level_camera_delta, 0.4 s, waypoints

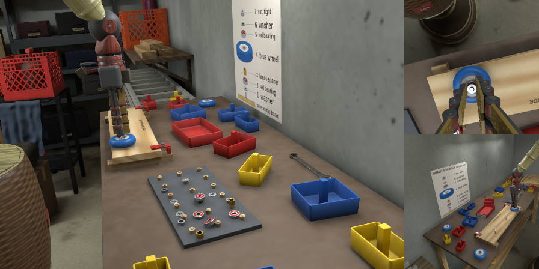R -252 297 1005, 0 100 0, -6 0 100, 15. Base. Camera 387, -2 31 95, 100 7 0

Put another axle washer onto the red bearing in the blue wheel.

R500503500500500500498
